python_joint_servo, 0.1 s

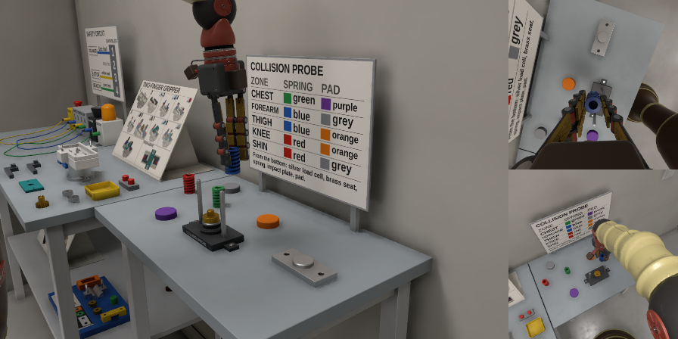R joints -10 20 28 87 -5 41 62, 636 89 192, 7 -5 -100, -75 -66 -2, 30. Torso joints 327. Camera 467 -797 422, 23 93 -28, 97 -24 -3
arm.servo_j([-0.171, 0.346, 0.493, 1.527, -0.092, 0.715, 1.084])
arm.gripper.move(0.030)
torso.move(0.327)

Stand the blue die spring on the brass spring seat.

arm.servo_j([-0.220, 0.314, 0.531, 1.589, -0.097, 0.671, 1.184])
arm.gripper.move(0.000)
